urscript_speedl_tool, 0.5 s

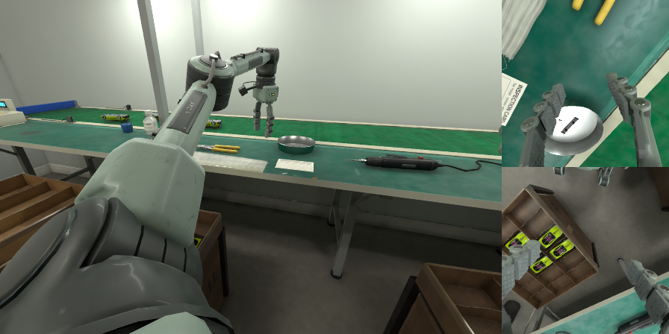R 324 87 166, 0 100 0, -49 0 87, 116. L 44 204 774, -3 99 13, -51 -13 85, 63. Camera 1038, 0 42 91, 100 0 0

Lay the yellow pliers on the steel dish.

speedl(in_tool([0.000, 0.000, 0.000, 0.00, 0.00, 0.00]), a=5) # right
rq_move(0) # right
speedl(in_tool([0.202, 0.091, 0.018, 0.00, 0.42, 1.09]), a=5) # left
rq_move(116) # left
